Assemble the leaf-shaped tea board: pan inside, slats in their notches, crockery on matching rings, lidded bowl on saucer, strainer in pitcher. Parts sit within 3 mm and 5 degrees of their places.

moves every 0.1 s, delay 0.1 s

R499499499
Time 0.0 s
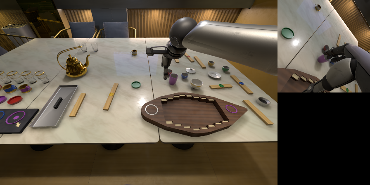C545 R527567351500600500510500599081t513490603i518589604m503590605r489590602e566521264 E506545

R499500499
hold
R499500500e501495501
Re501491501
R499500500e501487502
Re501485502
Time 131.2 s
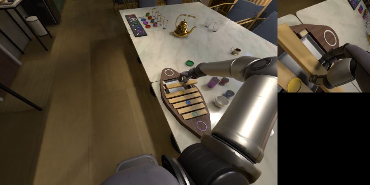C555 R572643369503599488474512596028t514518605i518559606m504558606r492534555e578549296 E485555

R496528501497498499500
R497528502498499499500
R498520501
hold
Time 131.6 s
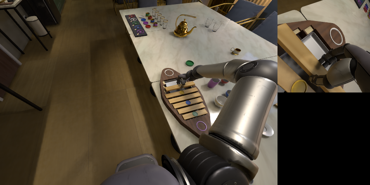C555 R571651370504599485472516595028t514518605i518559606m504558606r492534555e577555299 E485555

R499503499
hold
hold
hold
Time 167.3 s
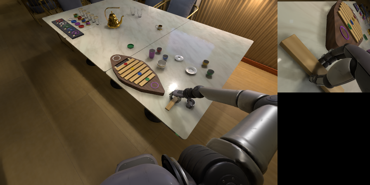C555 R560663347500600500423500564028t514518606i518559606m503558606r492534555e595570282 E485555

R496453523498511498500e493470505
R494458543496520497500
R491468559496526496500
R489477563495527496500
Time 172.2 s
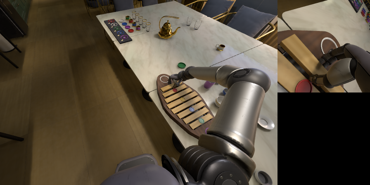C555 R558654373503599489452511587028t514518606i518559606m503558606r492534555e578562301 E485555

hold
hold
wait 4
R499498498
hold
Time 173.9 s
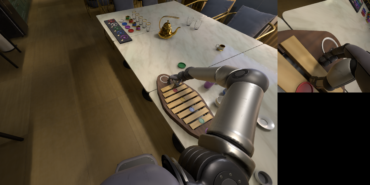C555 R558655373503599490452510587037t513515604i518566606m503565605r492534555e578563301 E485555

Rt501501502
Rt501502502
Rt502502501
hold
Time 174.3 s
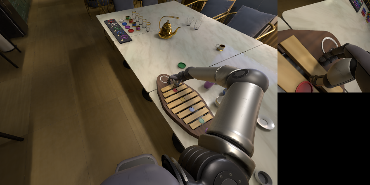C555 R558655373503599489452511587035t514517606i518565606m503565606r492534555e578563301 E485555

Rt501499499
Rt501495499
Rt501496499
Rt501495499
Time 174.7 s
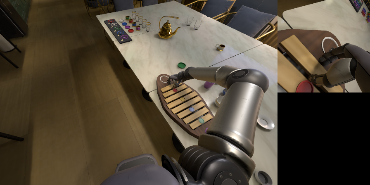C555 R558655373503599489452511587035t515517606i518565606m503565606r492534555e578563301 E485555

R499494500t500495499
R498488500t500495499
R497478500502498500500t500496500
R496469499504497501500t499501501
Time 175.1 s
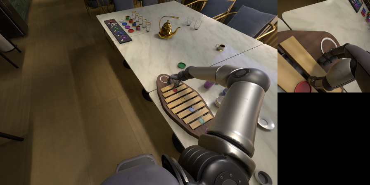C555 R558653374503599489452511587040t515513605i518565606m503565606r492534555e578562301 E485555

R495469498508495502500t498506501i500501500
R494474497509493503500t497507500i500501499
R495484498508494503500t498506499m500501499
Rt499504499
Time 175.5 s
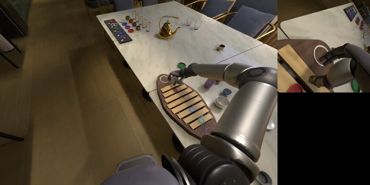C555 R556645374501600497447503585035t513517605i518566606m503565606r492534555e581558297 E485555

hold
hold
Rt500501500
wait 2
B496498500
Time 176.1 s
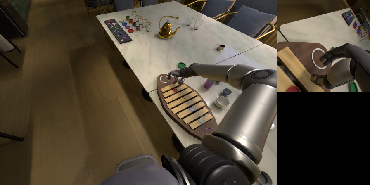C555 R556643374500600500445500584033t513521604i518566605m503566605r492534555e583558295 E485555

B488494499
B480490499
B472486498
B464482498
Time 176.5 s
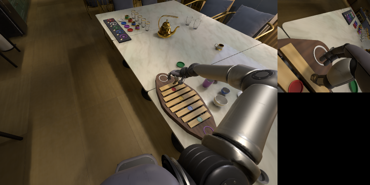C555 R556644373500600500445500584032t513521605i518566605m503566605r492534555e584558294 E485555

B458479498
B452476497
B447474497
B443472497
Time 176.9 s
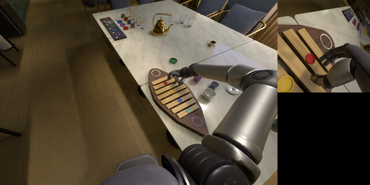C555 R556643373500600500445500584032t513521605i518566605m503566605r492534555e584558294 E485555

B441470497
B439469496
B438469496
B438469496
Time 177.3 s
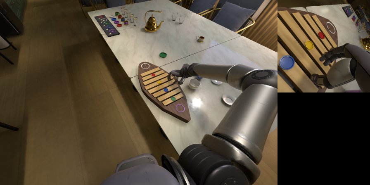C555 R556643374500600500445500584032t513521605i518566605m503566605r492534555e583559295 E485555

B440470497
B443471497
B447473497
B451475497
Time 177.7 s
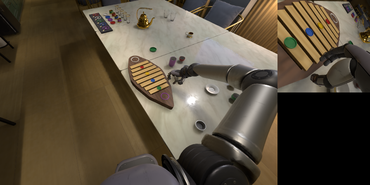C555 R556643374499600500445499584032t513521605i518566605m503566605r492534555e583558295 E485555

B456478497
B463482498
B470485498
B478489499
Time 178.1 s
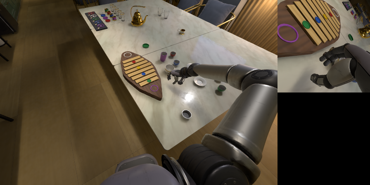C555 R556643374499600500445499584032t513521605i518566605m503566605r492534555e583558296 E485555

B486493499
B494497499
B496492498
B491480496
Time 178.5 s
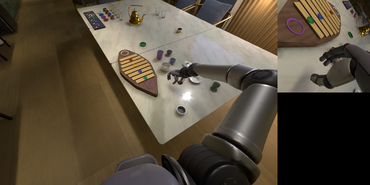C555 R556643374499600500445499584032t513521605i518566605m503566605r492534555e583558296 E485555

B484465493
B480456490
B479455489
B482462491
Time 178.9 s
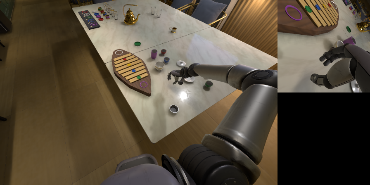C555 R556643374500600500446500584032t513521605i518566605m503566605r492534555e584559295 E485555

R496498499500500499500 B488474494
B495488497
B500492499
B502483499
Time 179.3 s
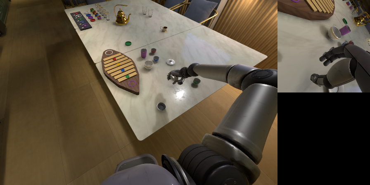C555 R555643374499600500445499584032t513521605i518566605m503566605r492534555e582558295 E485555

B503467498
B504454496
R505502501 B504445495
B504440495
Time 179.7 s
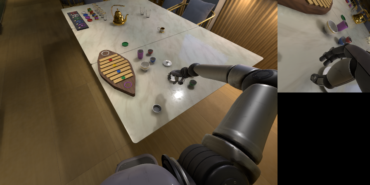C555 R557643374500600500446500584032t513521605i518566605m503566605r492534555e584558295 E485555

B504439496
B504442496
B504447496
B503455496
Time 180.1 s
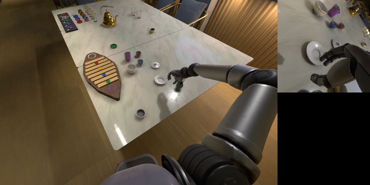C555 R556644374500600500446500584032t513521605i518566605m503566605r492534555e583558295 E485555

B502467497
B502480498
hold
hold
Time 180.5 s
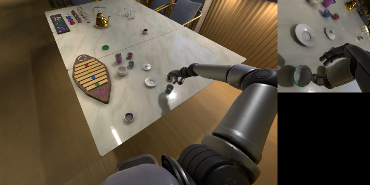C555 R555644374500600500445500584032t513521605i518566605m503566605r492534555e581558295 E485555

hold
hold
hold
hold
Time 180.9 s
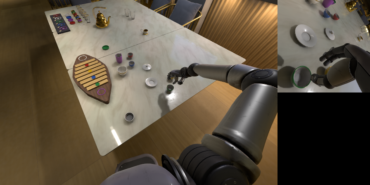C555 R556643374500600500445500584032t513521605i518566605m503566605r492534555e584558295 E485555

hold
hold
R500509498t500489500i502502500m502503500
R501520497t500481500i502511500m502511500
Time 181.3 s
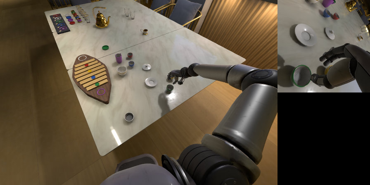C555 R556643374500600500446500584032t513521605i518566605m503566605r492534555e583558295 E485555

R502528497t500478500i502514500m502514500
R501528498
R501520499
hold
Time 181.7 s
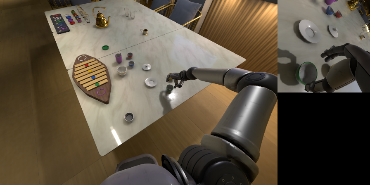C555 R557651373500600500445500584065t513501605i520579606m505578605r492534555e583563296 E485555

Rm500501500
hold
hold
R499507499
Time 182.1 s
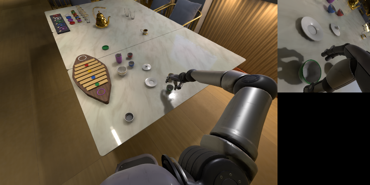C555 R557654373500600500445500584070t513497605i520580605m505580605r492534555e583565297 E485555

R499515499
R499520499
R499519499
R499513499
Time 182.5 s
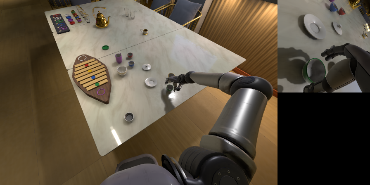C555 R557658373500600500446500584070t513497605i520580605m505580605r492534555e583568297 E485555

R499507499
hold
hold
hold
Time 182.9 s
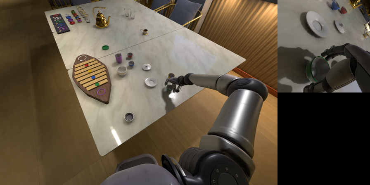C555 R557661373500600500445500584070t513497605i520580605m505580605r492534555e582570298 E485555

Rt501507500i497495500m498494500
Rt502512500i497490501m498491500
Rm499491500
Rt501507500i500492500m500492500
hold
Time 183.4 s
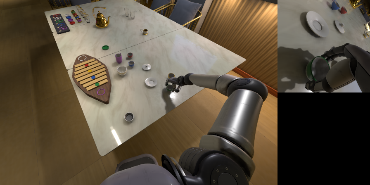C555 R557661373500600500445500584053t514507605i518572606m503573605r492534555e582570298 E485555

hold
Rt500503500i500497499m500497500
Rt500504499m499496500
Rt500506499i499497499m499495500
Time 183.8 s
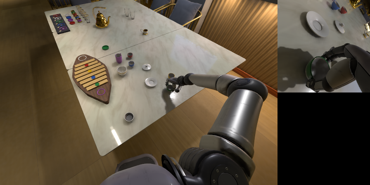C555 R557661373500600500445500584048t515508605i518569606m504569605r492534555e582570298 E485555

Rt500507499i499496499m499495500
Rt499508500i499495500m500495500
Rt499510500m501496500
hold
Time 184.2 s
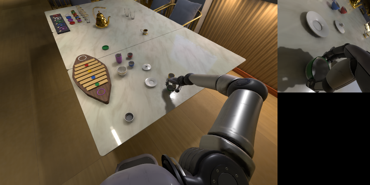C555 R557661373500600500445500584046t515508604i517568605m502567606r492534555e582570298 E485555

hold
R499493499
R499486499
R499476500
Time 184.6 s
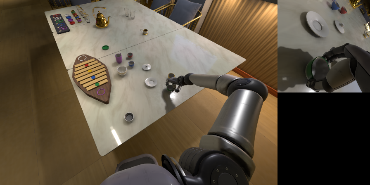C555 R557661373500600500445500584046t514509605i517568605m503567606r492534555e582570298 E485555

R499467500
R500459502
R500454504
R500458505
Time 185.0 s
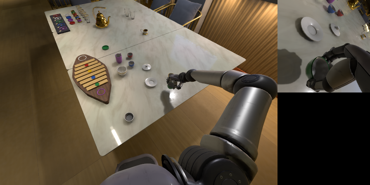C555 R557652373500600500445500584046t514509605i517568605m503567606r492534555e583564297 E485555

R500467505
R500479504
hold
hold
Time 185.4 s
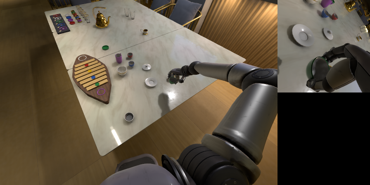C555 R557641375500600500446500584046t514509605i517568605m503567606r492534555e583557295 E485555

hold
hold
B500501500
B500507501
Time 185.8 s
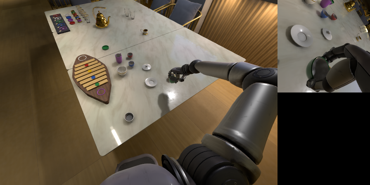C555 R557640375500600500446500584046t514509605i517568605m503567606r492534555e583557295 E485555

B499519503
B498533504
B498545506
B498554507
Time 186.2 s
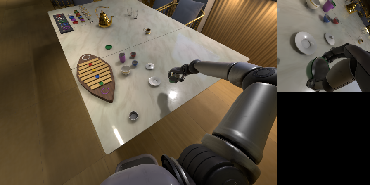C555 R556640375500600500445500584046t514509605i517568605m503567606r492534555e584557295 E485555

B498560508
B497562508
R500499499 B497561508
B497556507
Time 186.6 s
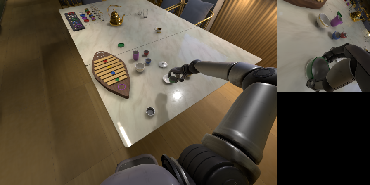C555 R557640375500600500445500584046t514509605i517568605m503567606r492534555e586557296 E485555

B498549506
B499539505
B499526504
B499513502
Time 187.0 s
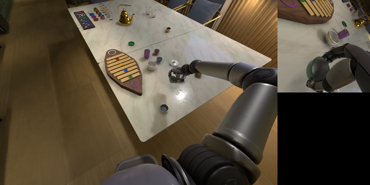C555 R558639376500600500446500584046t514509605i517568605m503567606r492534555e586557296 E485555

B503507503
B510512507
B518523514
B526535520
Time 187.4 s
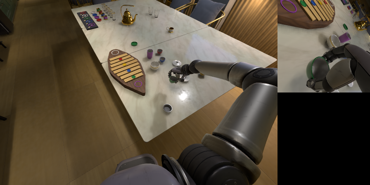C555 R556640376499600500446499584046t514509605i517568605m503567606r492534555e582557295 E485555

B532543525
B535548527
B535548528
B533545527
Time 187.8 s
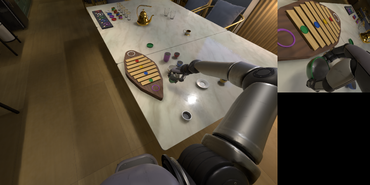C555 R557640375500600500445500584046t514509605i517568605m503567606r492534555e587557293 E485555

B529540523
B523532518
B516522513
B507510507
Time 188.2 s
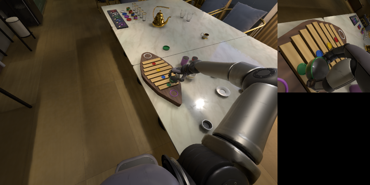C555 R558640375500600500446500584046t514509605i517568605m503567606r492534555e586557293 E485555

hold
hold
hold
hold
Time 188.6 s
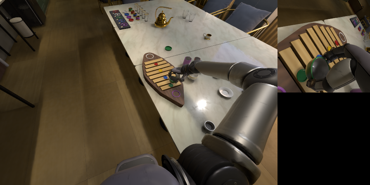C555 R557640376500600500446500584046t514509605i517568605m503567606r492534555e582557295 E485555

hold
hold
hold
R501505498502500496500
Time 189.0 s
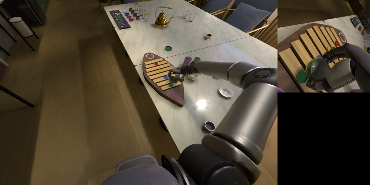C555 R557640375500600500445500584046t514509605i517568605m503567606r492534555e583557295 E485555

R501512497503500493500
R500518497504500492500
R500520497503500494500
R500516498502500496500
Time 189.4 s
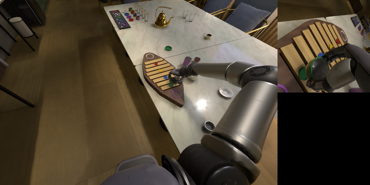C555 R557644375506600503446501584046t514509605i517568605m503567606r492534555e581556296 E485555

hold
hold
hold
hold
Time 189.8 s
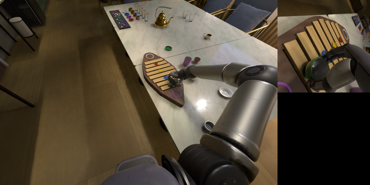C555 R558647375509600504446501584046t514509605i517568605m503567606r492534555e580557298 E485555

R499501499
R499503499
R499505499
R499505500
hold
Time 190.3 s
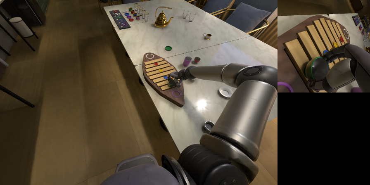C555 R558648375509600504446501584046t514509605i517568605m503567606r492534555e580558298 E485555

hold
hold
hold
Rt499501500i501500500m500500499
Rt501500500i500499500m500499500
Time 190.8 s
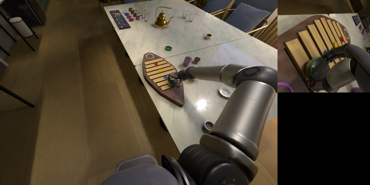C555 R558649375509600504446501584046t514509605i517568605m503567606r492534555e580558298 E485555

Rt500499500i500502500m500501500
Rt500498500i499503500m500503500
Rt500496500i499504500m500504500
Rt500492500i500508500m500510500
